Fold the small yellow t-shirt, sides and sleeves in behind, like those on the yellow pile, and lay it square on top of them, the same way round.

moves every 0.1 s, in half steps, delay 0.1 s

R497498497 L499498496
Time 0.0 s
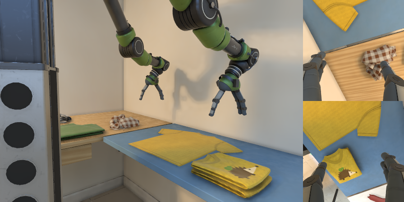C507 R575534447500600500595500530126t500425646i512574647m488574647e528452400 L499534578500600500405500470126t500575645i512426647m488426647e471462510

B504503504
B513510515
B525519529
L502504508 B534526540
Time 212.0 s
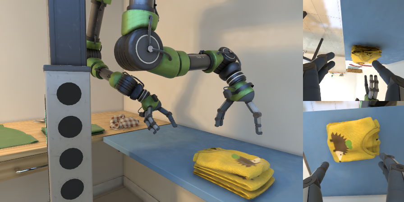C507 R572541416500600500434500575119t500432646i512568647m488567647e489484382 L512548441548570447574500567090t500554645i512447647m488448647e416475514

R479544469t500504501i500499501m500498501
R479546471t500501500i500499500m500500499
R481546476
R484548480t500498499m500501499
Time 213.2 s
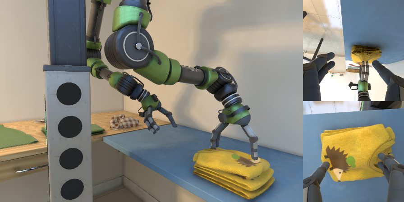C507 R567558409500600500434500575116t500432646i512566647m488566646e483483379 L512548441548570447574500567090t500554645i512447647m488448647e416475514

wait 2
R498502499
R498506499
R498512499
R500514500
R500514500
R500514500
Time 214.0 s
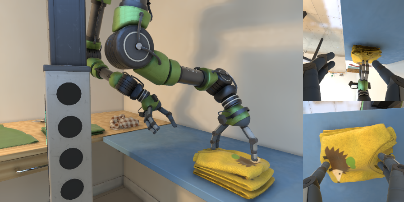C507 R567560409500600500434500575116t500432646i512566647m488566646e483483380 L512548441548570447574500567090t500554645i512447647m488448647e416475514

R500514500
R499516498
R499516498
R499514498
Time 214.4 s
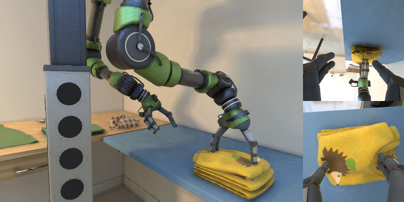C507 R567562409500600500434500575116t500432646i512566647m488566646e484483380 L512548441548570447574500567090t500554645i512447647m488448647e416475514

R498514501
R498514501
R498514501
R500514500
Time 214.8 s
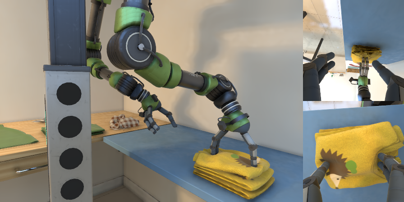C507 R567565409500600500434500575116t500432646i512566647m488566646e484483380 L512548441548570447574500567090t500554645i512447647m488448647e416475514

R499512498
Ri500501500
hold
hold
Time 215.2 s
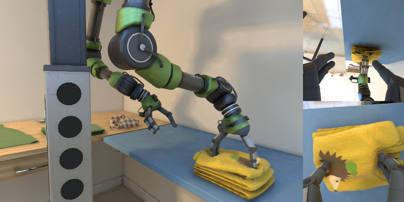C507 R567567409500600500434500575116t500432646i512566647m488566646e485483381 L512548441548570447574500567090t500554645i512447647m488448647e416475514

hold
Rt500501500
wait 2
R498496501i500499499
R498492501
R498482501
R499474498
